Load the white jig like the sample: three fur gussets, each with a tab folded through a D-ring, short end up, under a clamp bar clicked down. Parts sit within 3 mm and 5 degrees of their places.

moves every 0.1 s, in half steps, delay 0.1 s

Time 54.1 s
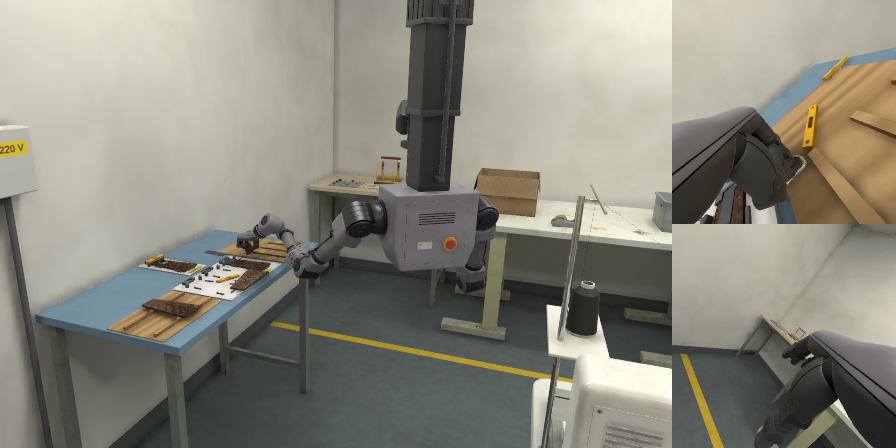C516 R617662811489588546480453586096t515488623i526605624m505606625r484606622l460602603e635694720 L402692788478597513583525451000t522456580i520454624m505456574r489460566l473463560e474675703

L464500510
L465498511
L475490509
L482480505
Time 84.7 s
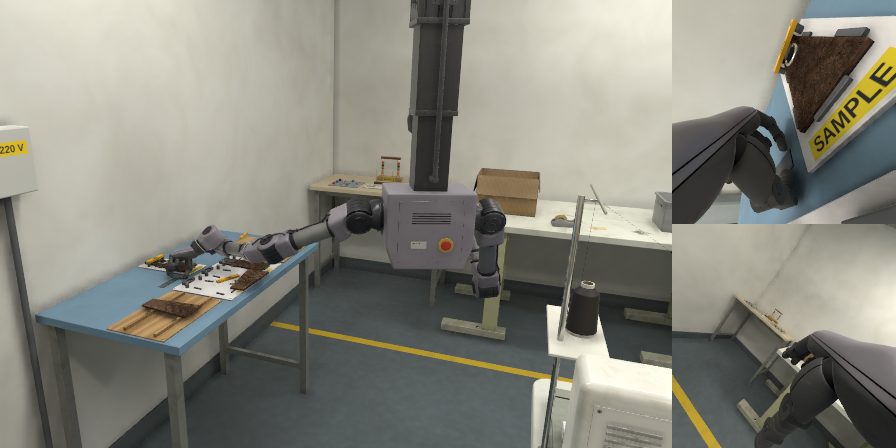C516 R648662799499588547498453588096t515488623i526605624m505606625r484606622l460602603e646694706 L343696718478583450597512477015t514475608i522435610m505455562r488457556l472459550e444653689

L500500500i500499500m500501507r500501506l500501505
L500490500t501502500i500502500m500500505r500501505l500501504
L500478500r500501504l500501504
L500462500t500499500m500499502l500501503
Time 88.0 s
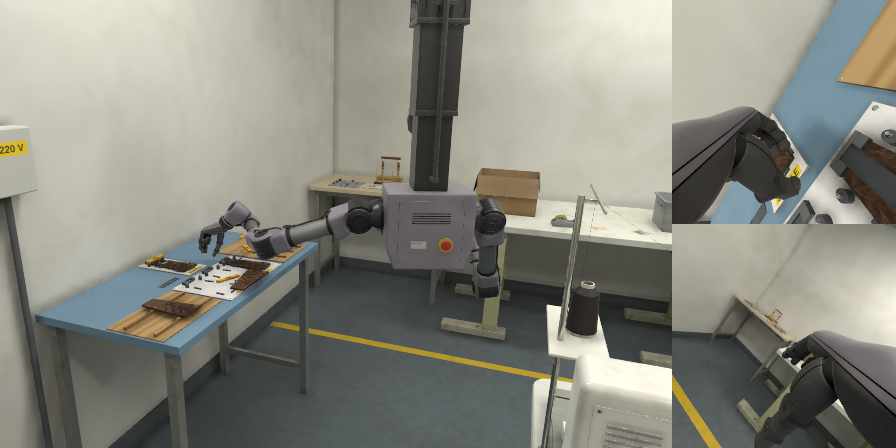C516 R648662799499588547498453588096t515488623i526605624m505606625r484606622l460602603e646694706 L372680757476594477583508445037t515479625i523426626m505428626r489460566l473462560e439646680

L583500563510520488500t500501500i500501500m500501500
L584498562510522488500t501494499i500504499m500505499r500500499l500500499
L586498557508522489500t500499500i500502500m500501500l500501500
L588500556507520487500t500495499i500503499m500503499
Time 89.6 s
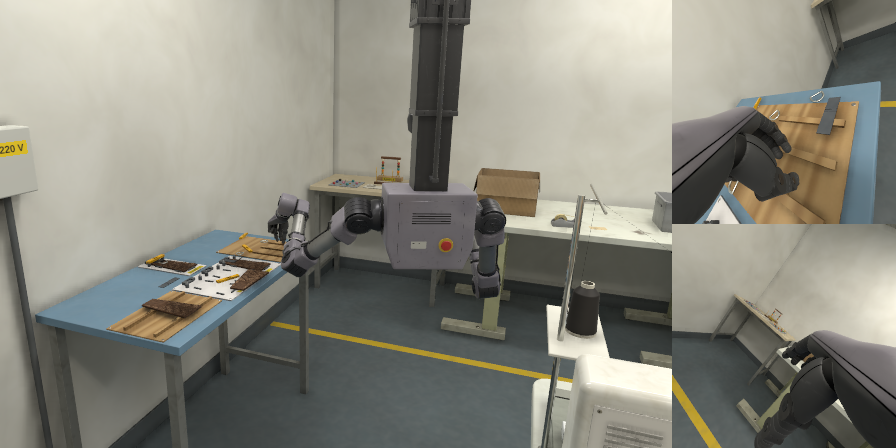C516 R648662799499588547498453588096t515488623i526605624m505606625r484606622l460602603e646694706 L441679796500600500547500412029t515475624i522431625m505431625r489460566l473462560e464672704

L500500500
hold
B499501501
B491504509
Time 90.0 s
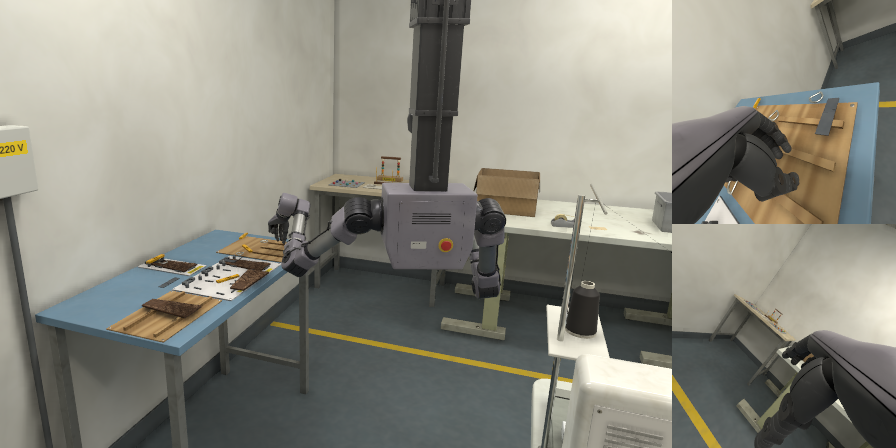C516 R648662799499588547498453588096t515488623i526605624m505606625r484606622l460602603e646694706 L441679796500600500547500412029t515475624i522431625m505431625r489460566l473462560e464672705

B478510522
B465516535
B459519541
B461517539
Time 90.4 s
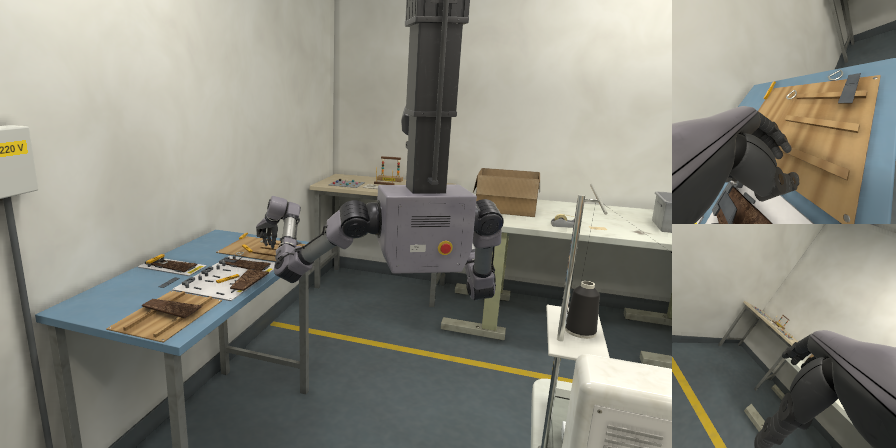C516 R633662794496588547492453588096t515488623i526605624m505606625r484606622l460602603e640694701 L427679775500600500554500416029t515475624i522431625m505431625r489460566l473462560e458672690

B472512528
B487506513
B491506510
B482512521
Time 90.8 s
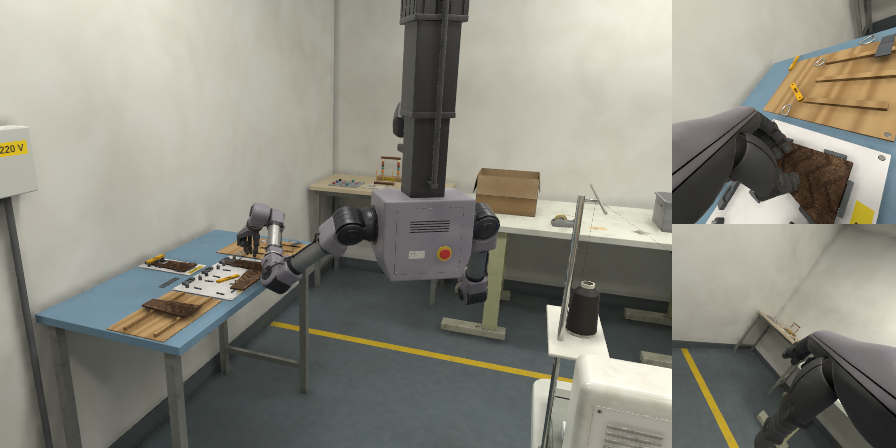C516 R619662786492588546485453587096t515488623i526605624m505606625r484606622l460602603e630694694 L414680752500600500559500420029t515475624i522431625m505431625r489460566l473462560e450672666

B470520534
B463524540
B465522537
B475516527
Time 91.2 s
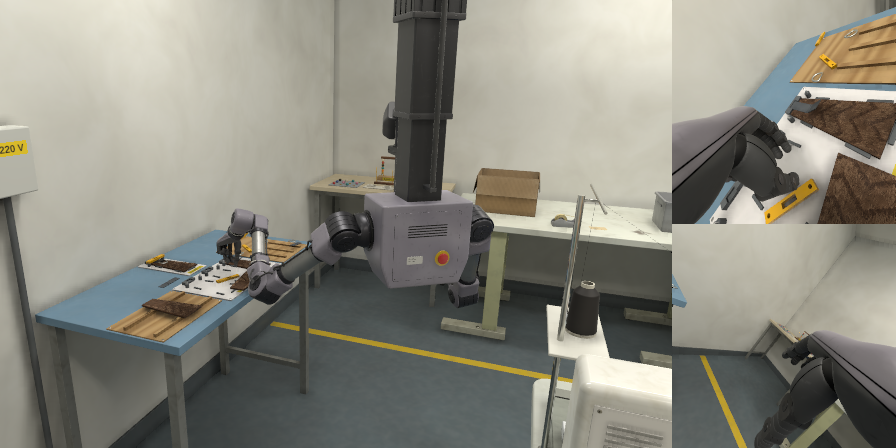C516 R597663775487588545477453585096t515488623i526605624m505606625r484606622l460602603e620694687 L397679721500600499567500426029t515475624i522431625m505431625r489460566l473462560e443672643

B489507512
hold
hold
hold
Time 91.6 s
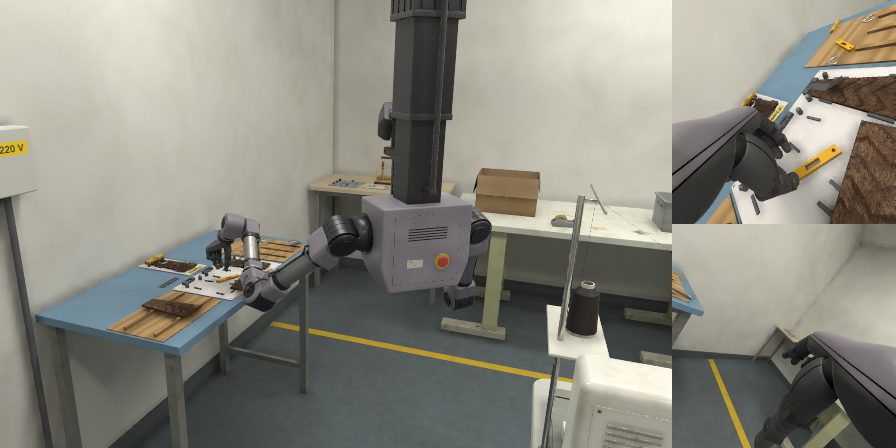C516 R591662773486588545474453584096t515488623i526605624m505606625r484606622l460602603e615695682 L393679712500600500570500428029t515475624i522431625m505431625r489460566l473462560e440672630

L498500496500500500500
L498500496
hold
hold
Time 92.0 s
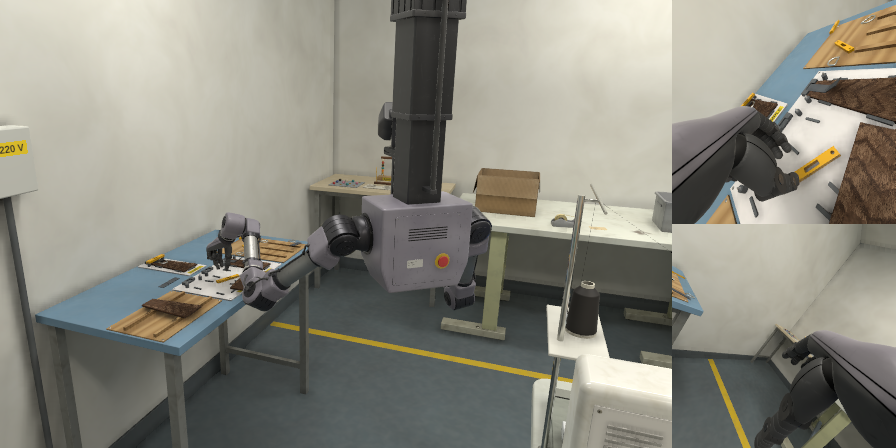C516 R591662773486588545474453584096t515488623i526605624m505606625r484606622l460602603e615694682 L393679712500600500570500428029t515475624i522431625m505431625r489460566l473462560e440672631

L500514500
L499528498
L499538498
L499540498
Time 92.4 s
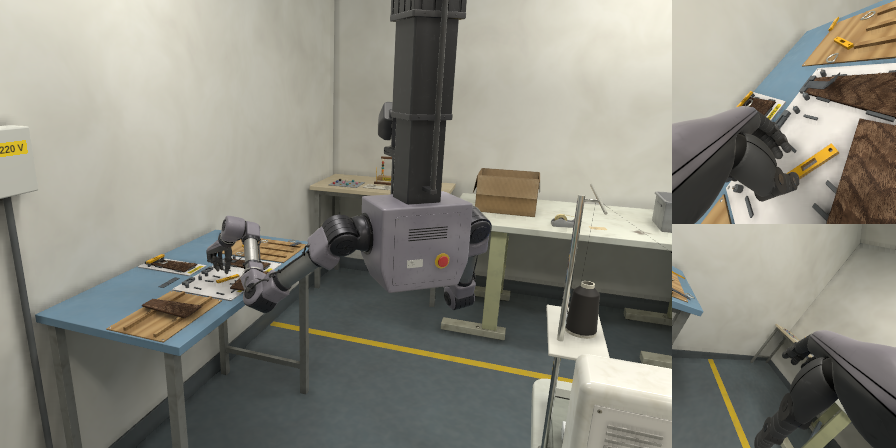C516 R591662773486588545474453584096t515488623i526605624m505606625r484606622l460602603e615694682 L393683712500600500570500428029t515475624i522431625m505431625r489460566l473462560e441673630

L499532498
L499524498
L500518500
L500514500
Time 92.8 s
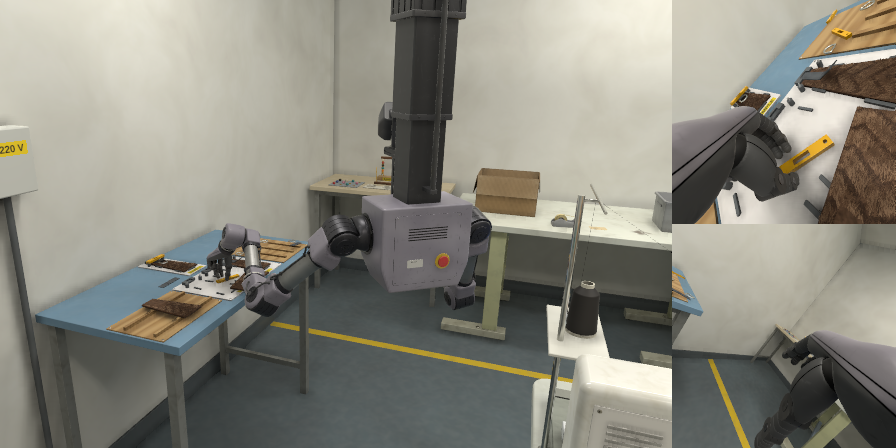C516 R591662773486588545474453584096t515488623i526605624m505606625r484606622l460602603e615694682 L393690712500600500570500428029t515475624i522431625m505431625r489460566l473462560e442675627

hold
L500502500
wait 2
Lt500497500i500502500m500503500
Lt500496500i500504500m500504500
Lm500505500
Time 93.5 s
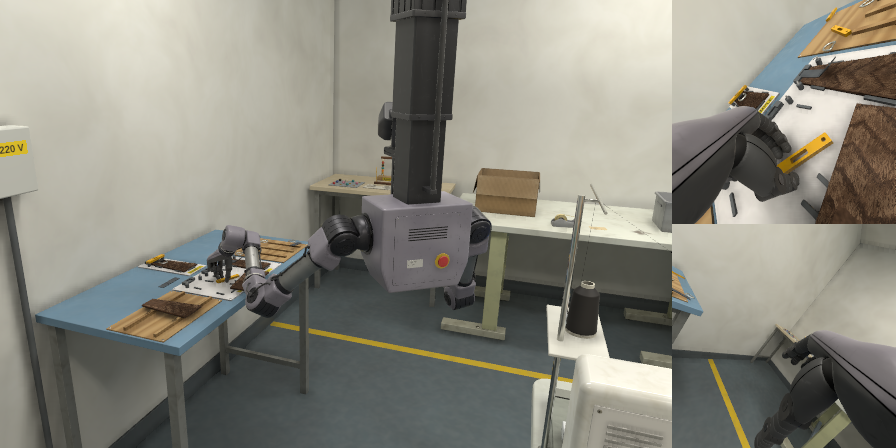C516 R591662773486588545474453584096t515488623i526605624m505606625r484606622l460602603e615694682 L393691712500600500570500428029t515475624i522431625m505431625r489460566l473462560e443676627

Lt500496500i500504500m500505500
Lt500496500i500504500m500505500
Lt500496500i500504500m500505500
Lt500496500i500504500m500505500
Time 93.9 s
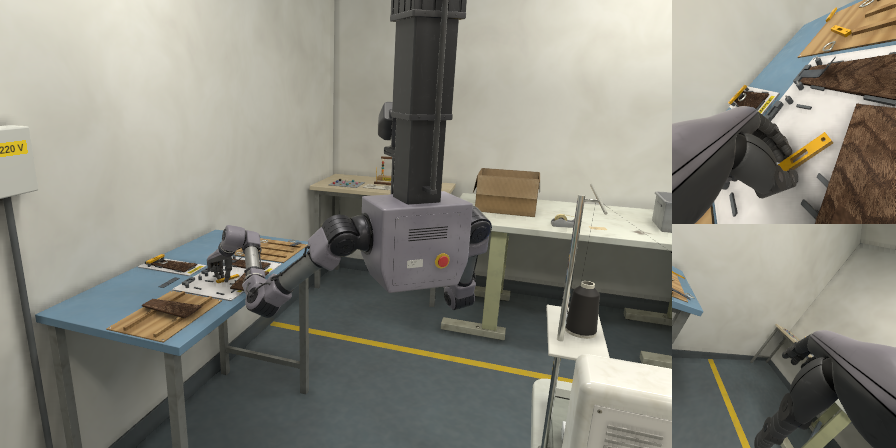C516 R591662773486588545474453584096t515488623i526605624m505606625r484606622l460602603e615694682 L393691712500600500570500428019t515471624i522436625m505438625r489460566l473462560e443676627

Lt500496500i500504500m500505500
Lt499500500i500504500m500499500
Li500505500m500499500
Lt500493498i500502499m500504498r500500499
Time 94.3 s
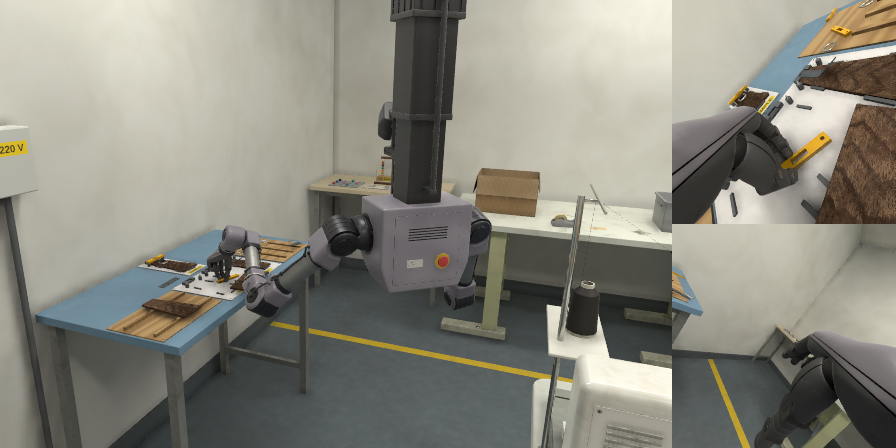C516 R591662773486588545474453584096t515488623i526605624m505606625r484606622l460602603e615694682 L393691712500600500570500428014t515470625i522440625m505442626r489460566l473462560e443676627

Lt502485496i500504498m500508497r500500497l500500498
Lt503478493i499507497m500510496
Lt503478493i499509497m500510496r500500497l500500497
L500498500r500500497
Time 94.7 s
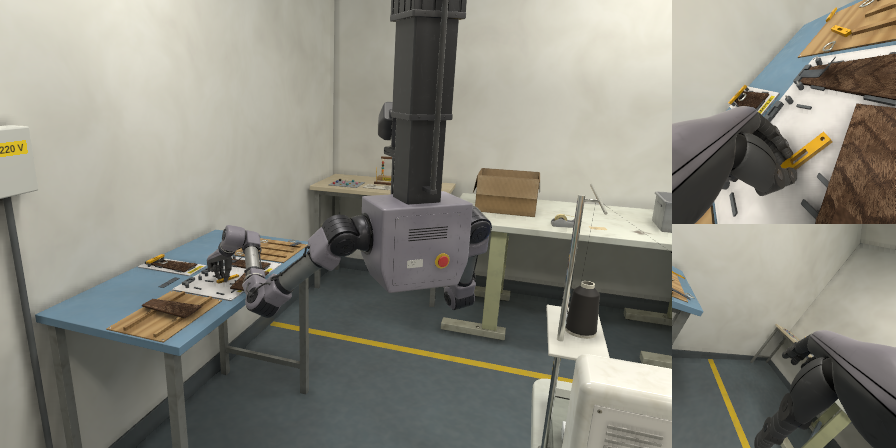C516 R591662773486588545474453584096t515488623i526605624m505606625r484606622l460602603e615694682 L393691712500600500570500428011t515468624i521441625m505442625r489460564l473462558e443676627

L500490500t502480493l500500498
L500478500i499510496r500500497l500500498
L500468500r500500497l500500498
L498460496500496500500
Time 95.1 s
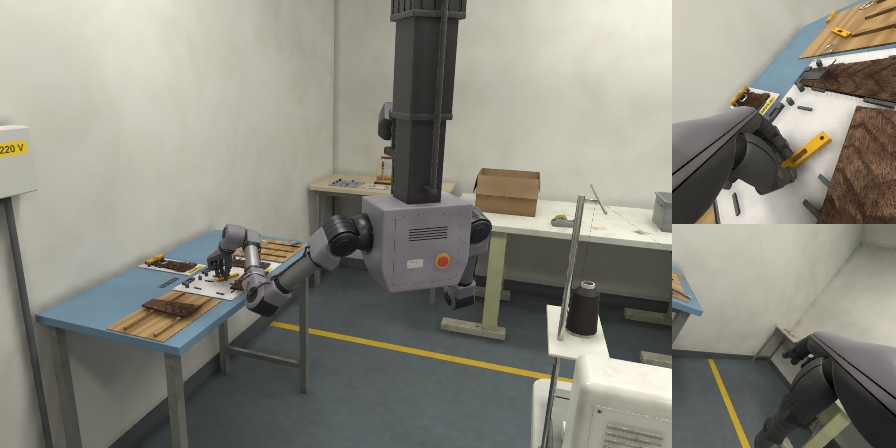C516 R591662773486588545474453584096t515488623i526605624m505606625r484606622l460602603e615694682 L393689712500600500570500428011t515467624i522441625m505442626r489460561l473462556e442675627

L495450487500492500500r500499497l500499498
L491458471500484500500
L485482449500472500500
L480500436500466500500r500499499l500499498
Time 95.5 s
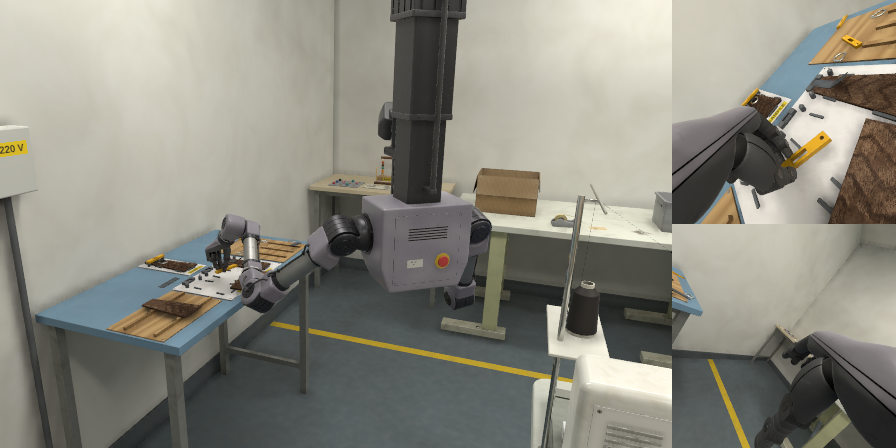C516 R591662773486588545474453584096t515488623i526605624m505606625r484606622l460602603e615694682 L392680709500600500574500433011t515467624i521441625m505442626r488459557l473461553e439672626

L480508436500466500500
L482506444500470500500
L487504453499474498500
L490504464499480498500
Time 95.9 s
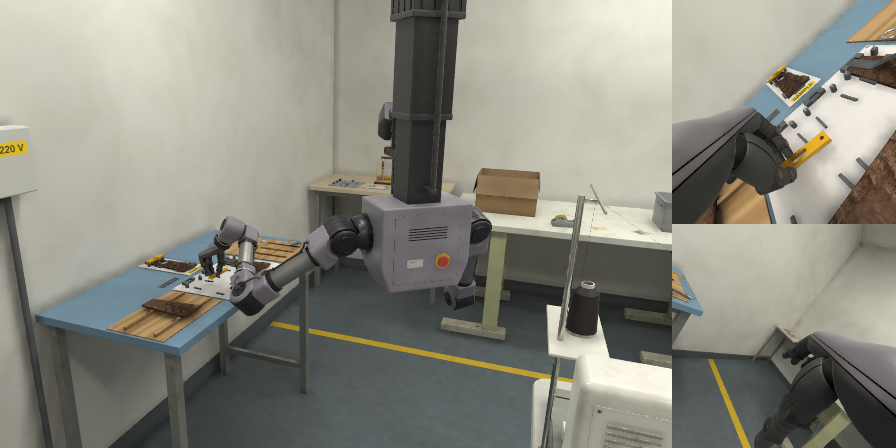C516 R591662773486588545474453584096t515488623i526605624m505606625r484606622l460602603e615694682 L388680695499600500589501454011t515467624i521441625m505442626r488458556l472460551e433666611

L493502474500486500500
L494502485500492500500
hold
L500500500
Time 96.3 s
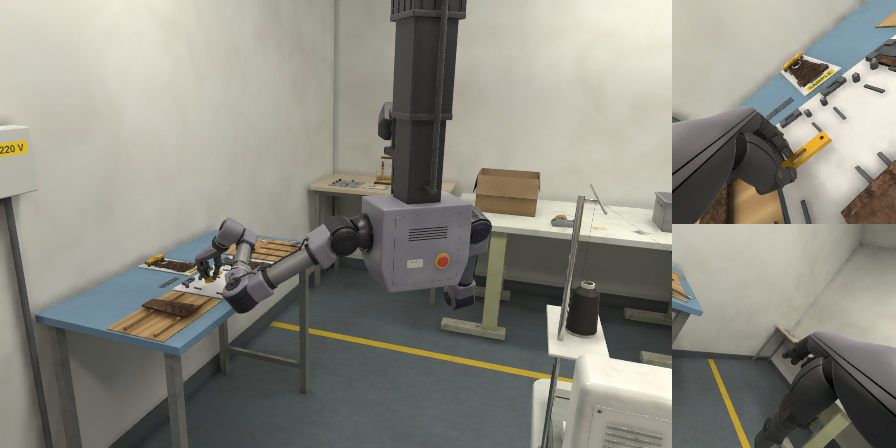C516 R591662773486588545474453584096t515488623i526605624m505606625r484606622l460602603e615694682 L386681689500600500593500464011t515467624i521441625m505442626r488458556l472460551e430660604

hold
hold
L498514501500504500500
L498526501497508499500
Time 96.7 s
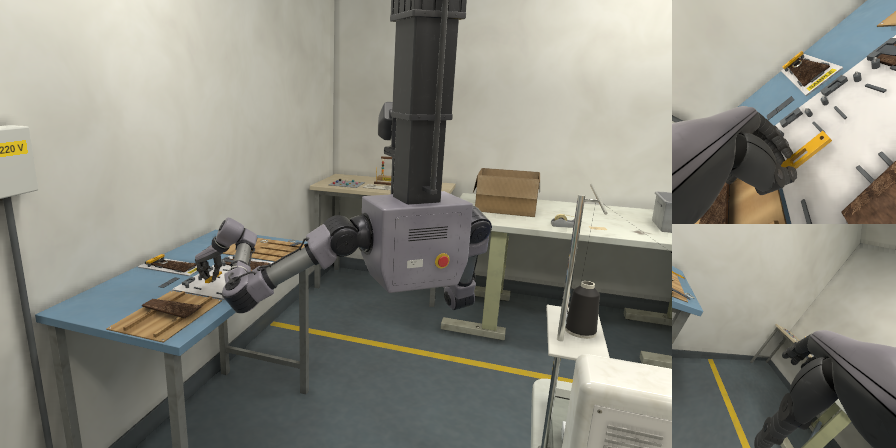C516 R591662773486588545474453584096t515488623i526605624m505606625r484606622l460602603e615694682 L386681689500600500593500465011t515467624i521441625m505442626r488458556l472460551e430660604

L498534501497510499500
L498536501499508498500
L498528501500506500500
L500518500
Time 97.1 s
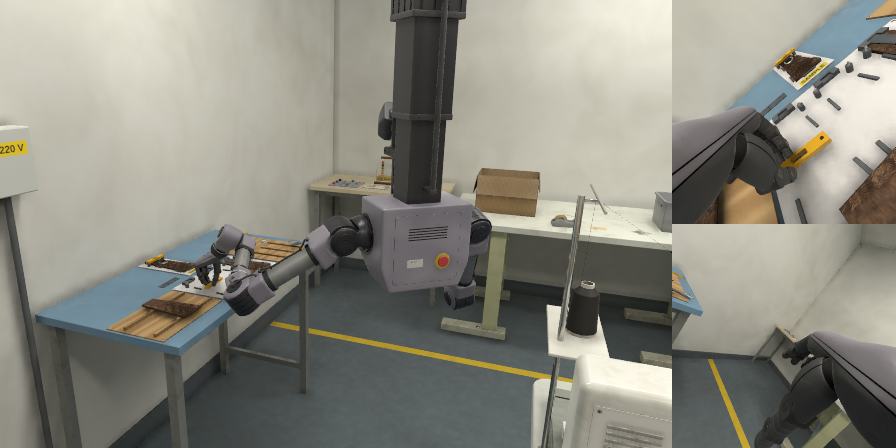C516 R591662773486588545474453584096t515488623i526605624m505606625r484606622l460602603e615694682 L385688689501600499591499459011t515467624i521441625m505442626r488458556l472460551e431662603

L500514500
L500510500
L500506500
hold
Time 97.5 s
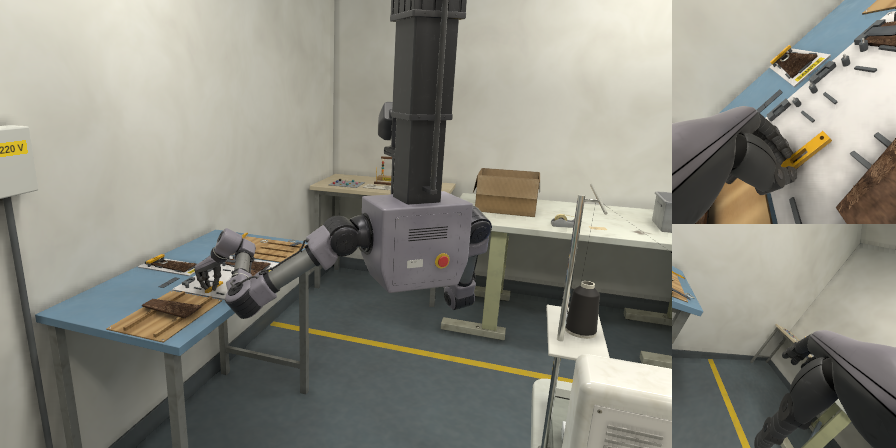C516 R591662773486588545474453584096t515488623i526605624m505606625r484606622l460602603e615694682 L385691689501600499591499458011t515467624i521441625m505442626r488458556l472460551e432664603

hold
Lt501490497i500505498m500506497
Lt500501500i500501500m500501500
Li500499500m500499500
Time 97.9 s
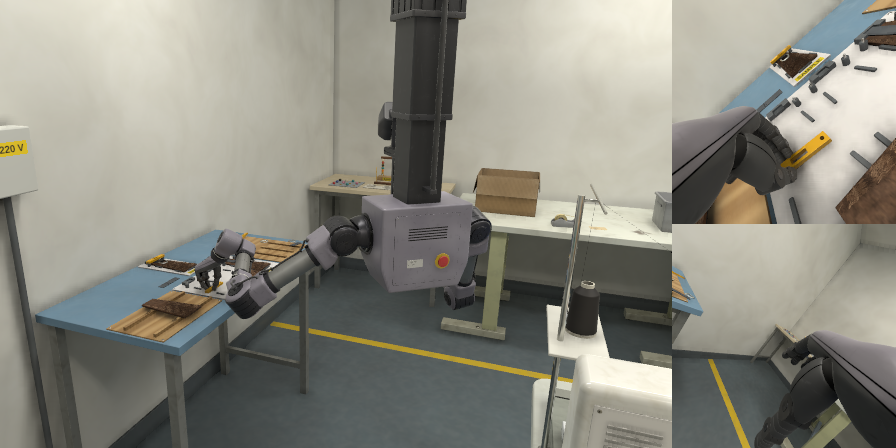C516 R591662773486588545474453584096t515488623i526605624m505606625r484606622l460602603e615694682 L385691689500600499591499458012t515468624i522441625m505442625r488458556l472460551e432664603

hold
Lt500500499i500499500m500498500
Lt500501500i500499500
Lt500505500i501495500m500494500
Lt500508500i501490500m500488500r500501505l500501504
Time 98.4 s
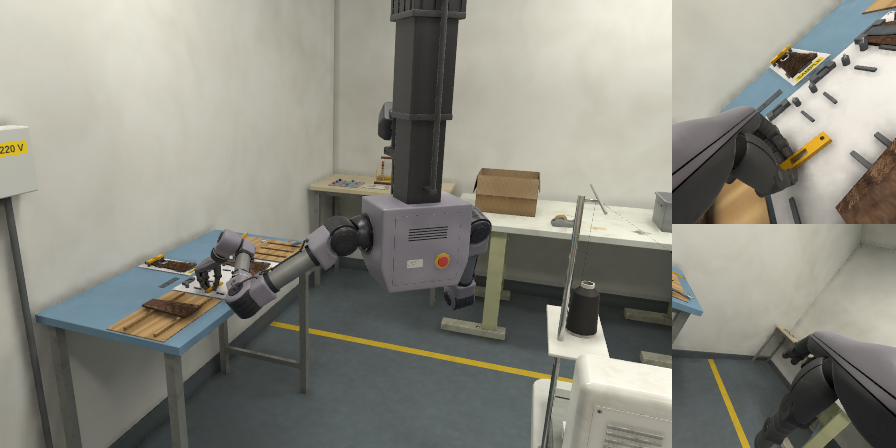C516 R591662773486588545474453584096t515488623i526605624m505606625r484606622l460602603e615694682 L385691689500600499591499458015t515470624i522440625m505440626r488458556l472460551e432664603

Lt500508500i501490500m500487499l501502505
Li501494500m500493500r500501505l501502506
Lt500499500m500499500r500501505l500501504
Lm500501500r500501505l500500503
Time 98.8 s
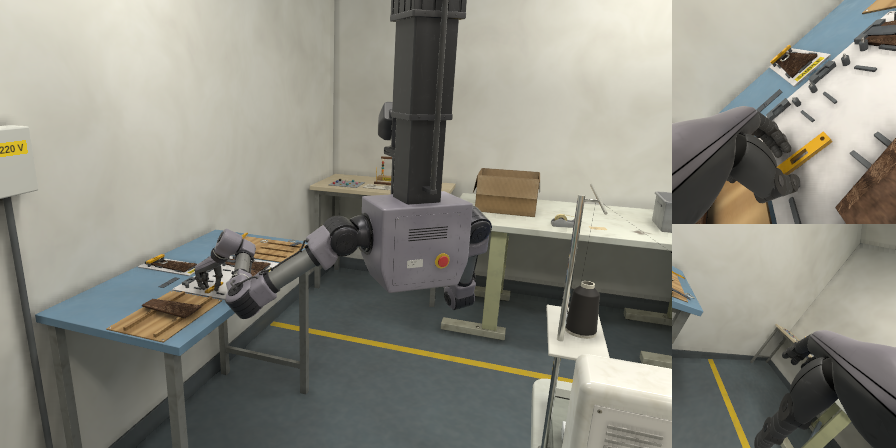C516 R591662773486588545474453584096t515488623i526605624m505606625r484606622l460602603e615694682 L385691689500600499591499458034t515478624i523430625m505428625r489459561l473462556e432664603

Lt500496500
Lt501489498i500503500m500504499r500499500l500499500
Lt501483496i499507499m500507498r500500497l500500497
Lt502481494i499510498m500509497
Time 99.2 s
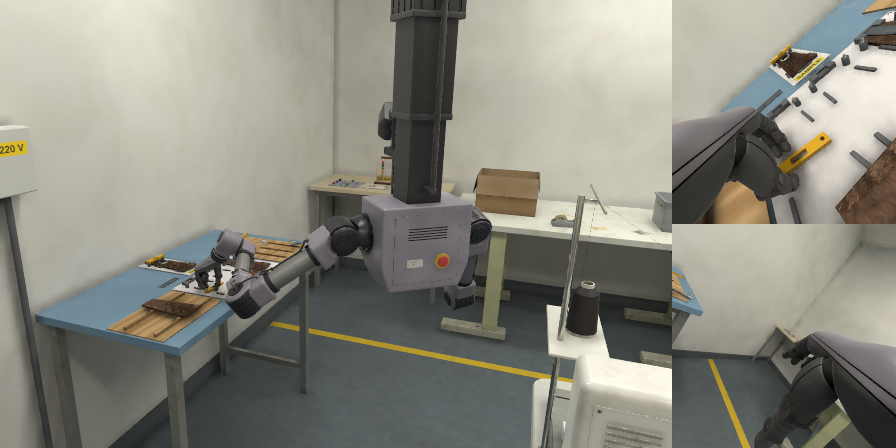C516 R591662773486588545474453584096t515488623i526605624m505606625r484606622l460602603e615694682 L385691689501600499591499458029t515473624i523430625m505430625r489460566l473462559e432664603

L500496500t499508501i500499500m500499501r500501502l500500501
L500488500t499514503i500496501m500496502l500500503
L498476501t499516503i500495501m500495502
L498466501t500506502i500498501m500498501
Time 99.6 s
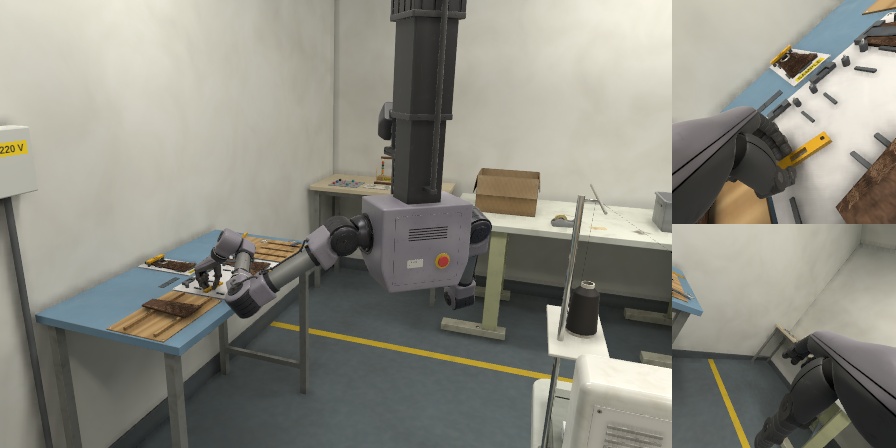C516 R591662773486588545474453584096t515488623i526605624m505606625r484606622l460602603e615694682 L385690689500600499591499458023t515471623i522433625m505433625r489460566l473462558e432664603

L500460500500498500500t500501500
L503460496500492500500t500498500
L503468496502490499500
L502480499503492501500t500499500
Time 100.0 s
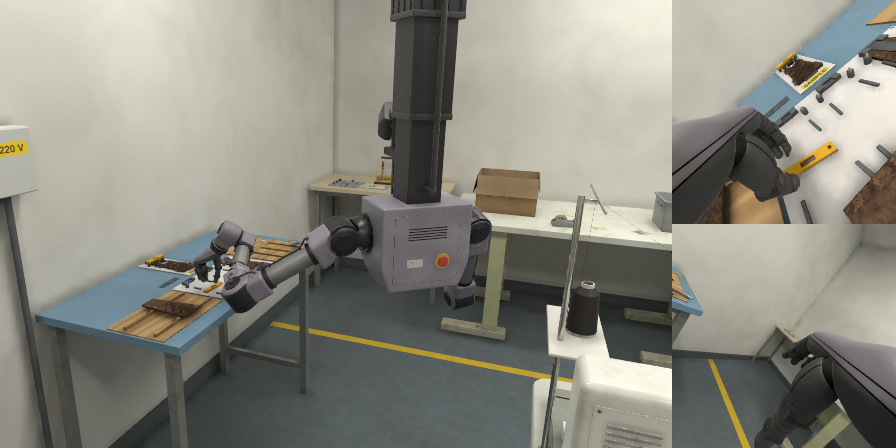C516 R591662773486588545474453584096t515488623i526605624m505606625r484606622l460602603e615694682 L385682689500600499592499460031t515476624i522431626m505431626r489460566l473462560e429659603

L502492499501494502500
L502498499
hold
hold
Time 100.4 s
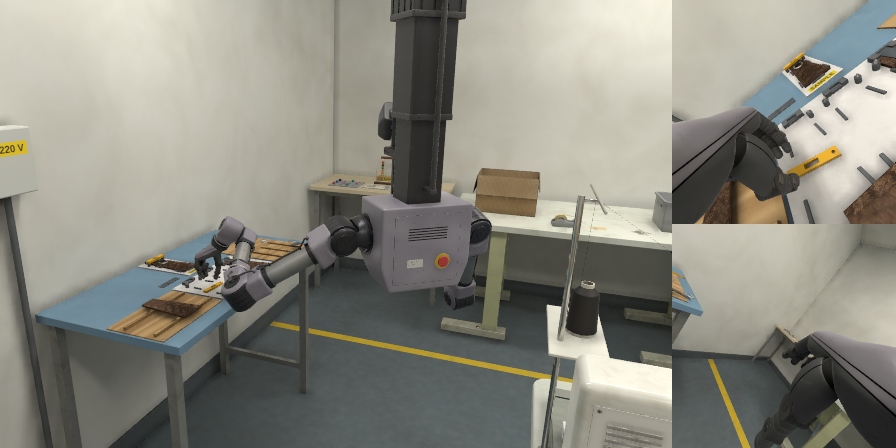C516 R591662773486588545474453584096t515488623i526605624m505606625r484606622l460602603e615694682 L386679689500600500593500464030t515476624i522431626m505431626r489460566l473462560e429659604

L516500496t500501500i500499500m500499500
L537500494t500505500i500495500m500495500
L556500491t500508500i501492500m500492500
L567498490499498498500t500510500i501490500m500490500
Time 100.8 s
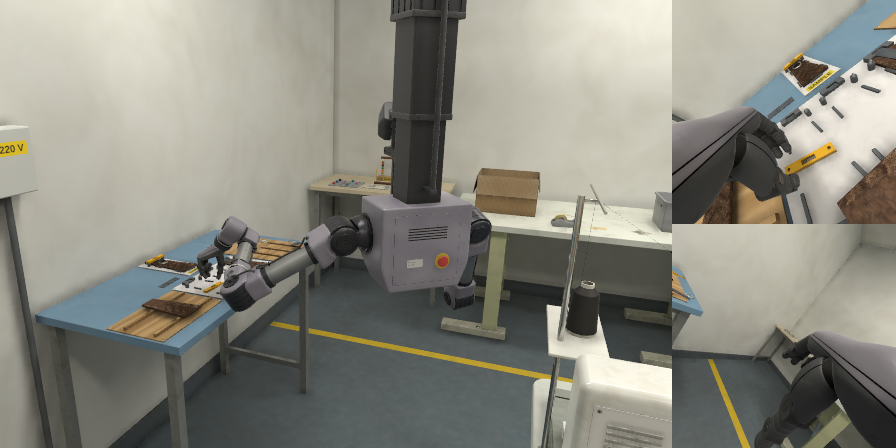C516 R591662773486588545474453584096t515488623i526605624m505606625r484606622l460602603e615694682 L390679688500600500593501464033t515477625i523430626m505429626r489460566l473462560e429658602

L565498491t500511500i501489500m500489500
L559498492t500511500i501489500m500489500
L544498493t500512500i501489500m500489500
L529500496t500512500i501489500m500489500
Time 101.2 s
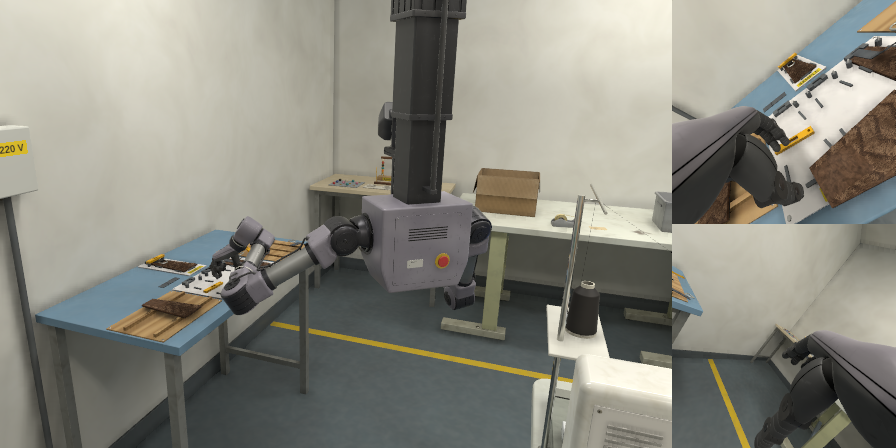C516 R591662773486588545474453584096t515488623i526605624m505606625r484606622l460602603e615694682 L402679686500600500594500465055t515488625i524418626m505418626r489460566l473462560e430660599

L513500500t500512500i501489500m500489500
hold
L500500500
hold
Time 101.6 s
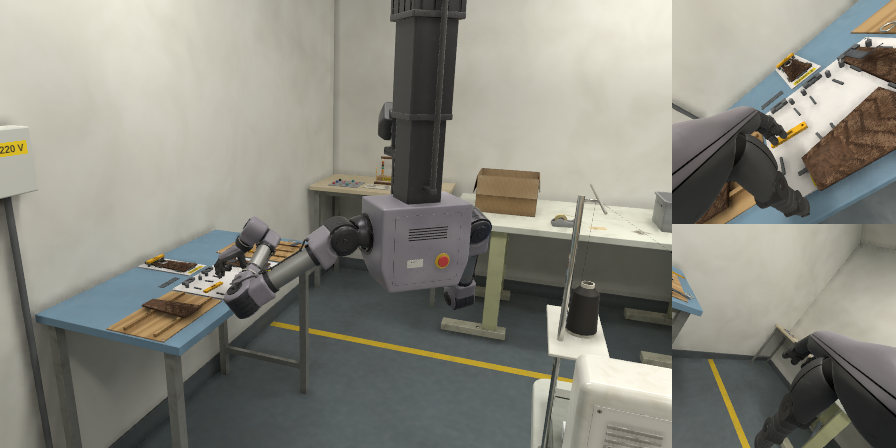C516 R591662773486588545474453584096t515488623i526605624m505606625r484606622l460602603e615694682 L408679686500600500594500465087t515504625i525402626m505403626r489460566l473462560e432663600

B501499500
B507494502
B517486505
B529476509
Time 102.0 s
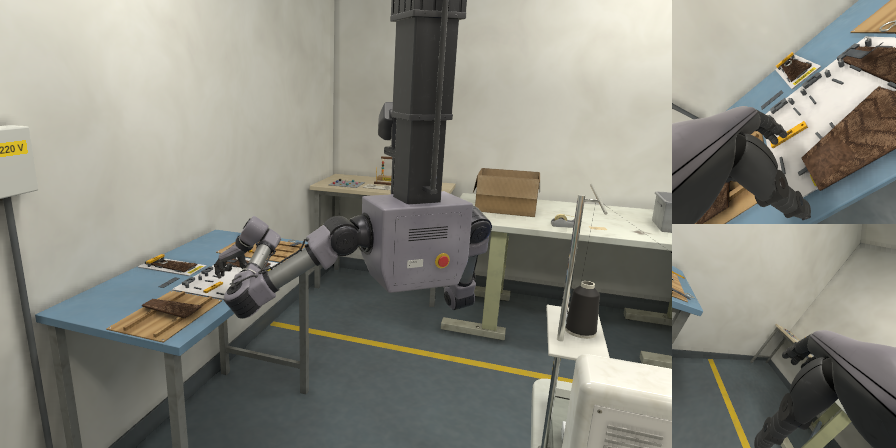C516 R591662773486588545474453584096t515488623i526605624m505606625r484606622l460602603e615694684 L408679686500600500594500465089t515505625i525402626m505402626r489460566l473462560e432663601

B538469511
B543465512
B543465513
B539468512
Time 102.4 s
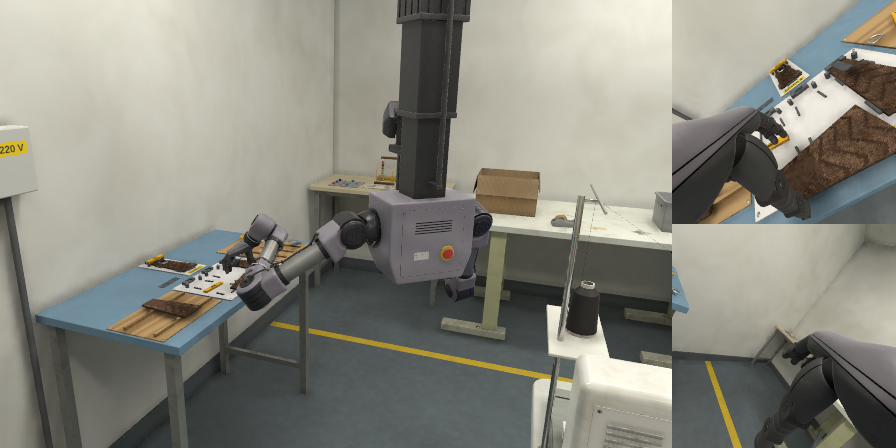C516 R594662793485588545471453583096t515488623i526605624m505606625r484606622l460602603e621694703 L413679700500600500595500468089t515505625i525402626m505402626r489460566l473462560e440663615

B530475509
B518485505
B506495502
hold
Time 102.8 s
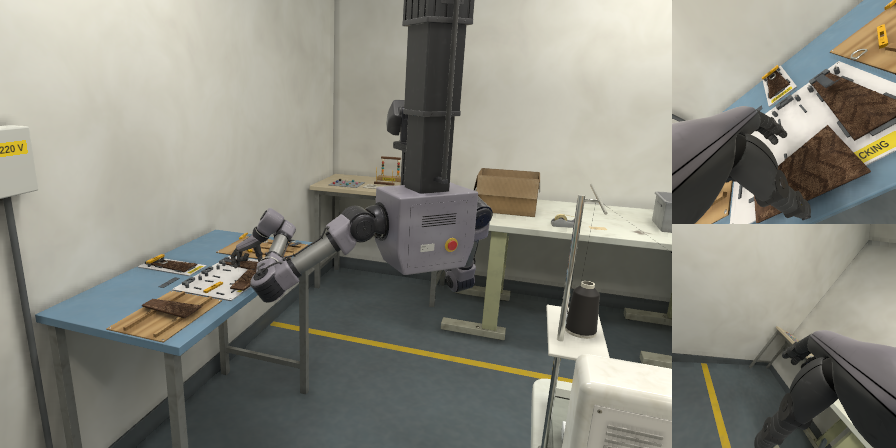C516 R596662811484588544469453582096t515488623i526605624m505606625r484606622l460602603e625694722 L418679713500600500596500471089t515505625i525402626m505402626r489460566l473462560e447663629

hold
hold
hold
hold
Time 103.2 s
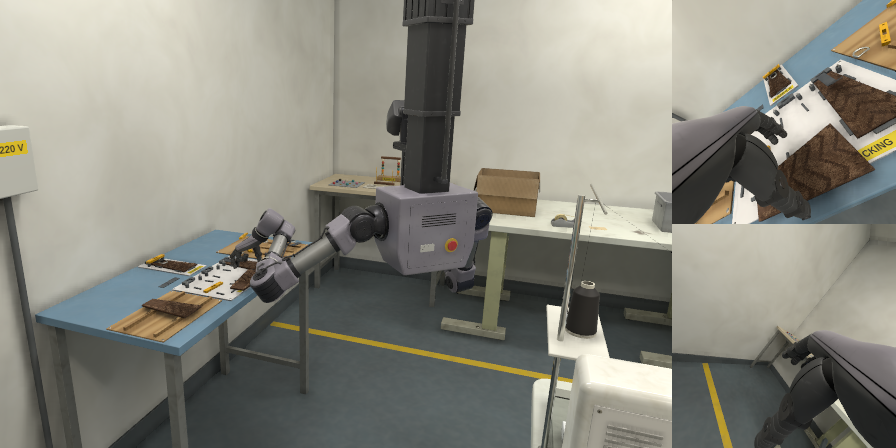C516 R595662810483588544469453582096t515488623i526605624m505606625r484606622l460602603e625694721 L417679712500600500596500471089t515505625i525402626m505402626r489460566l473462560e447663628

hold
hold
hold
hold
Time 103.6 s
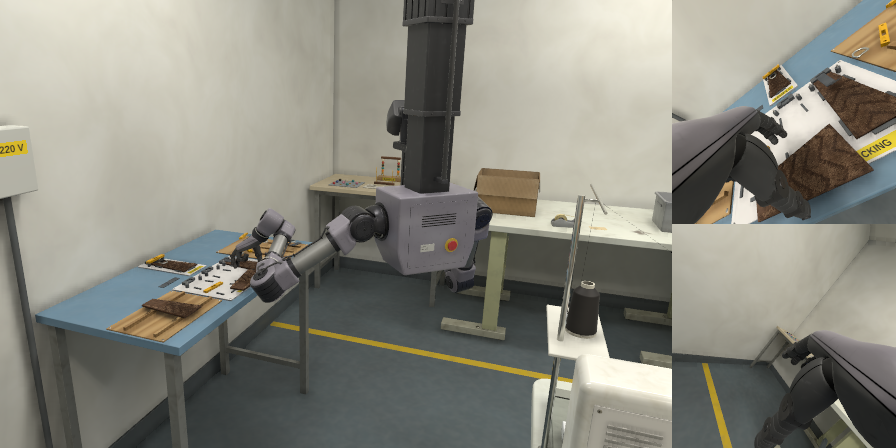C516 R595662810483588544469453582096t515488623i526605624m505606625r484606622l460602603e625694721 L417679712500600500596500471089t515505625i525402626m505402626r489460566l473462560e447663628

L500514500
L500528500501500502500
L502536499
L500538500
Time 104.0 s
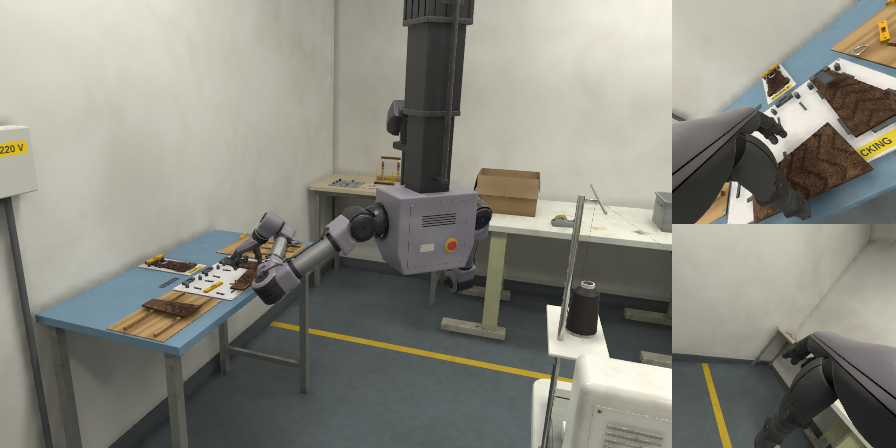C516 R595662810483588544469453582096t515488623i526605624m505606625r484606622l460602603e625694722 L417681712500600500596500471089t515505625i525402626m505402626r489460566l473462560e449665628

L500534500
L500524500501498502500
L500516500
L500514500500500500500
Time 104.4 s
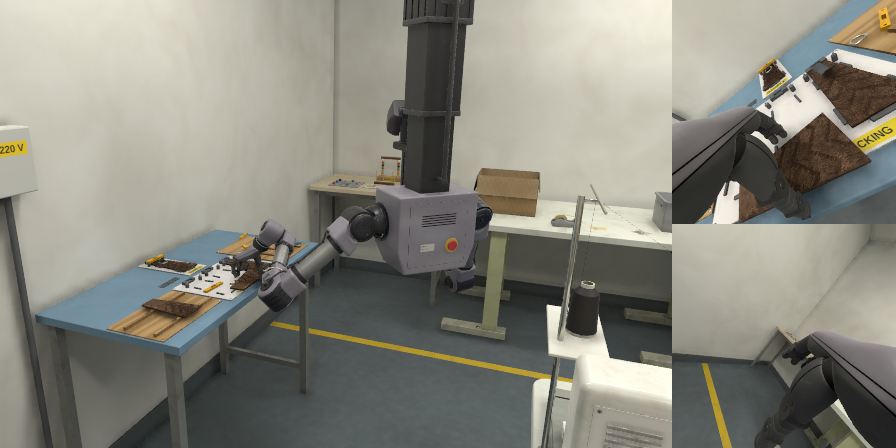C516 R595662810483588544469453582096t515488623i526605624m505606625r484606622l460602603e625694722 L417689712499600500596501472089t515505625i525402626m505402626r489460566l473462560e454671628

hold
hold
hold
Lt500497500i500502500m500502500
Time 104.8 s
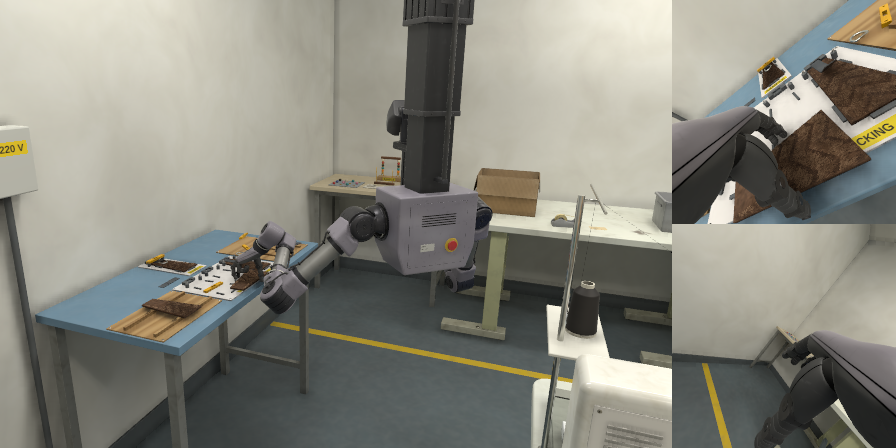C516 R595662810483588544469453582096t515488623i526605624m505606625r484606622l460602603e625694722 L417691712499600500596501472089t515505625i525402626m505402626r489460566l473462560e455673628

Lt500496500i500504500m500504500
Lt500496500
Lt500497500i500503500m500504500
Lt500497500i500503500m500504500
Lt500497500i500503500m500504500
Lt500497500i500503500m500505500
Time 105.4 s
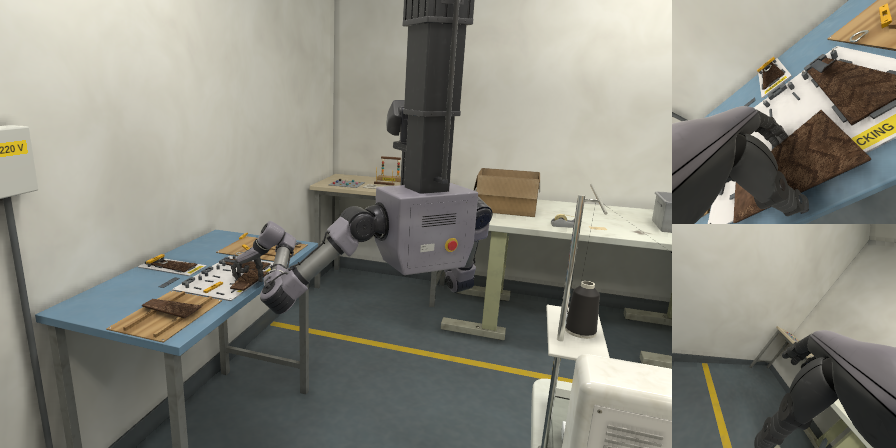C516 R595662810483588544469453582096t515488623i526605624m505606625r484606622l460602603e625694722 L417691712499600500596501472078t515500625i525407626m505407626r489460566l473462560e455673628

Lt500497500i500503500m500505500
Lt500502500i500499500m500505500
Lt500498500i500499500m500501499
Lt500491500i500502500m500502499r500499498l500500498
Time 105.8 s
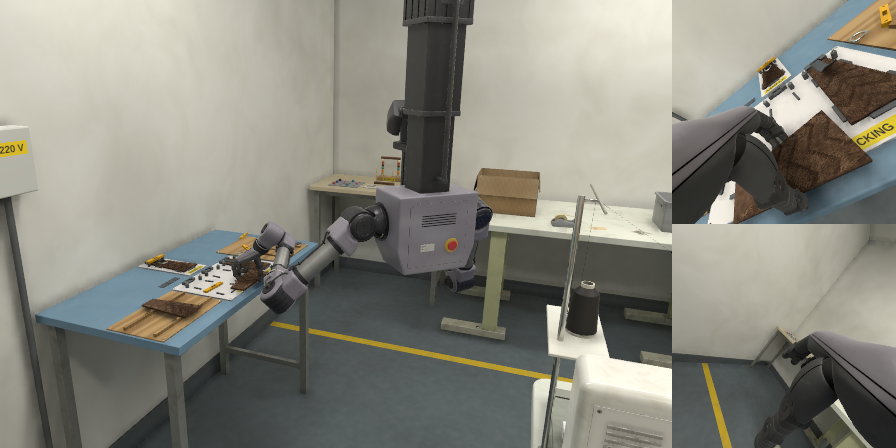C516 R595662810483588544469453582096t515488623i526605624m505606625r484606622l460602603e625694722 L417691712499600500596501472074t515499625i525409626m505411626r489460566l473462560e455673628

Lt500485500i500506500m500504499r500500497
Lr500500497l500500497
Lt501487500i499507500m500509499r500500497
L500496500r500500497l500500498
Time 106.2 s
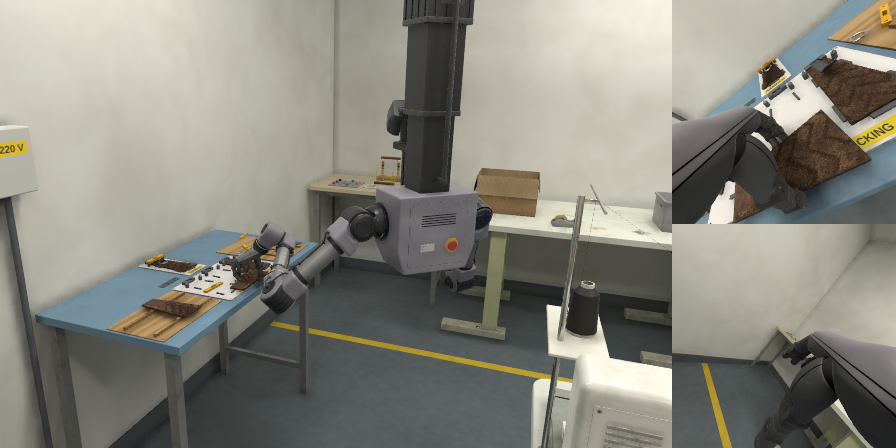C516 R595662810483588544469453582096t515488623i526605624m505606625r484606622l460602603e625694722 L417691712499600500596501472072t515496625i525409625m505411625r489460564l473462558e455673628

L500488500r500500497l500500498
L500476500r500500497l500500498
L498466501
L497460506500504500500r500499497l500499498
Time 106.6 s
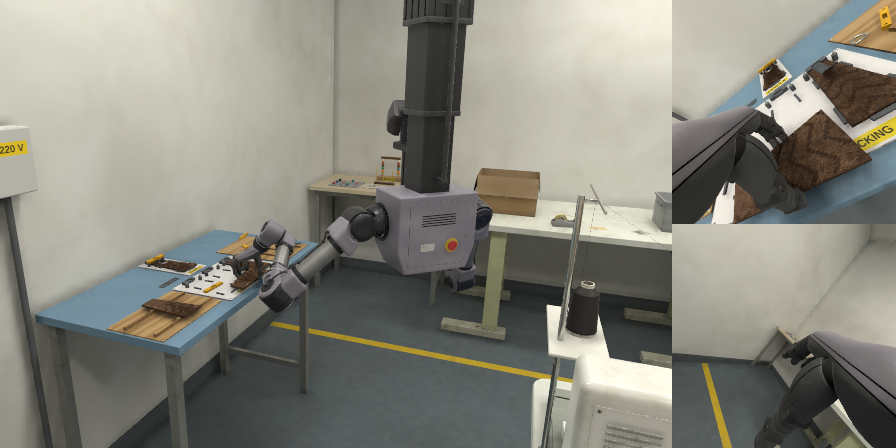C516 R595662810483588544469453582096t515488623i526605624m505606625r484606622l460602603e625694722 L418688712499600500596501472071t515496624i524410625m505411625r489460560l473462555e453671628

L492456511500512500500
L486464521500522500500
L477482530500532500500r500499499l500499498
L476498533502536499500
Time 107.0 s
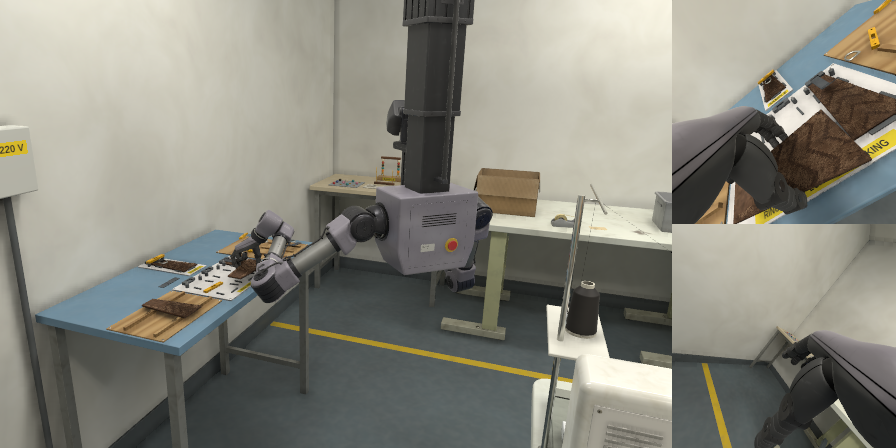C516 R595662810483588544469453582096t515488623i526605624m505606625r484606622l460602603e625694722 L416679715499600500593501463071t515497624i524410625m505412625r488459557l473461553e447662628

L477502534502538499500
L477502530502538499500r500499499l500499499
L479502529502538499500
L479502525500538500500
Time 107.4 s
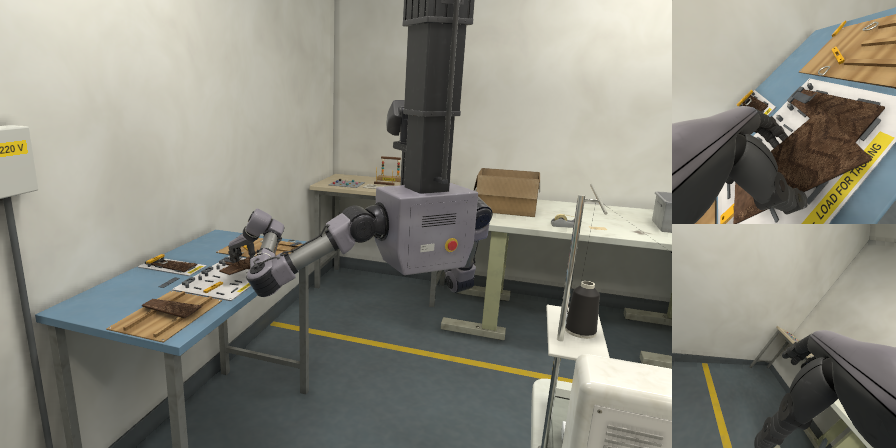C516 R595662810483588544469453582096t515488623i526605624m505606625r484606622l460602603e625694721 L411679721500600501579500439071t515497624i524410625m505412625r488458556l472460551e444657628

L482504521502538499500
L482502521502538499500
L482502516500536500500
L485502515502538499500
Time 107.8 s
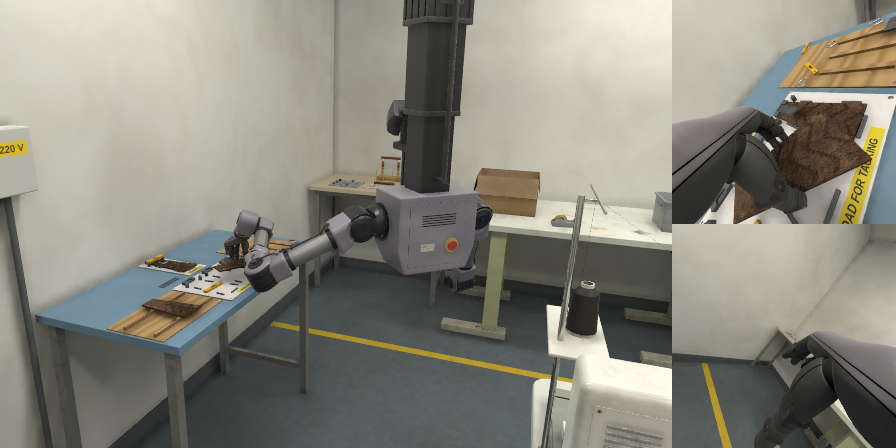C516 R595662810483588544469453582096t515488623i526605624m505606625r484606622l460602603e625694722 L406680726501600501558500418071t515497624i524410625m505412625r488457556l472460551e442654630

L488502511502538499500
L488502506500538500500
L489502506500538500500
L490502503500538500500
